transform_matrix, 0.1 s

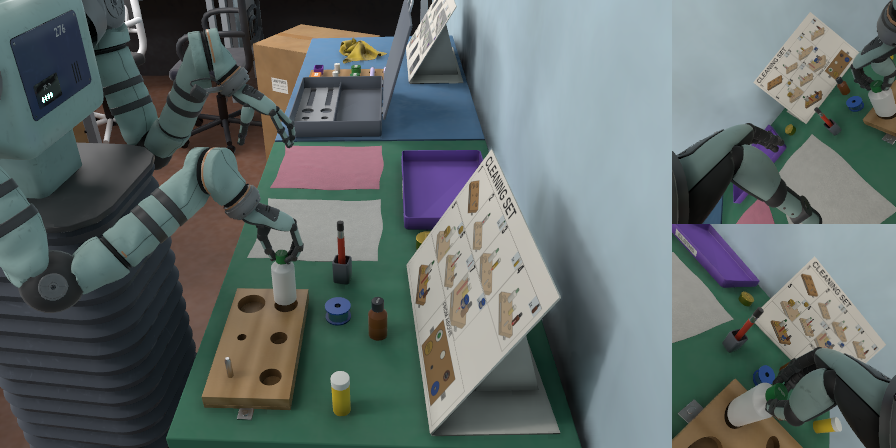R 448 -61 137, 0 0 -100, 100 9 0, 14, tips 13 25 104, 20 52 105, 5 51 105. L 373 157 255, 0 0 -100, -100 0 0, 81, tips 13 10 103, 18 -89 104, 3 -90 105. Base. Camera 706 -900 763, -15 83 -54, 99 16 -4
right matrix: -0.090 0.996 0.000 0.448 0.996 0.090 -0.004 -0.061 -0.004 0.000 -1.000 0.137; gripper: 0.014; thumb: 0.013 0.025 0.104; index: 0.020 0.052 0.105; middle: 0.005 0.051 0.105
left matrix: 0.000 -1.000 -0.003 0.373 -1.000 0.000 0.001 0.157 -0.001 0.003 -1.000 0.255; gripper: 0.081; thumb: 0.013 0.010 0.103; index: 0.018 -0.089 0.104; middle: 0.003 -0.090 0.105
base: 0.000 0.000 0.000

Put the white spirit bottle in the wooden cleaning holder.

right matrix: -0.090 0.996 0.006 0.447 0.996 0.090 -0.004 -0.062 -0.005 0.005 -1.000 0.135; gripper: 0.000; thumb: 0.014 0.043 0.098; index: 0.019 0.044 0.102; middle: 0.005 0.042 0.101
left matrix: 0.000 -1.000 -0.002 0.373 -1.000 0.000 0.001 0.157 -0.001 0.002 -1.000 0.255
